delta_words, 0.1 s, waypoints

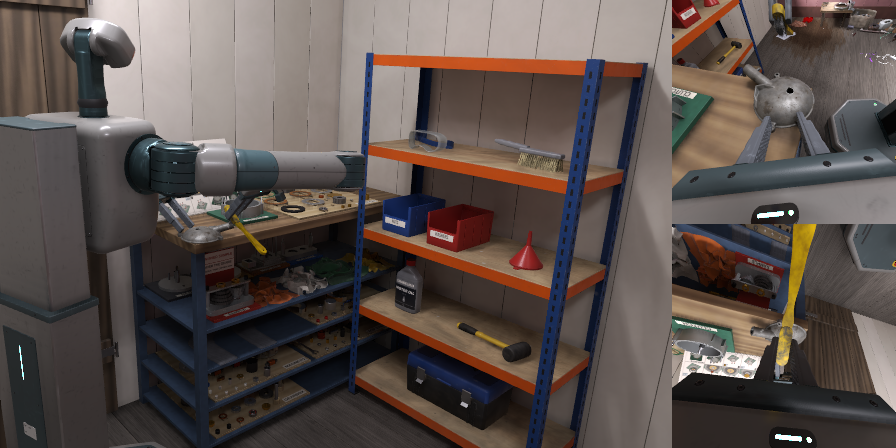R -320 502 1801, -57 74 37, -57 -3 -82, 21. L -502 580 1899, 68 67 -29, -38 -1 -92, 47. Base. Camera 1470, 1 28 96, 100 -4 0

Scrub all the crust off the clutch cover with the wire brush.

R left 35 down 5 away 18 tipnear 11 cw 15 tipright 7 close 21 L left 1 down 9 near 2 tipaway 1 tipleft 1 close 1 B500500500
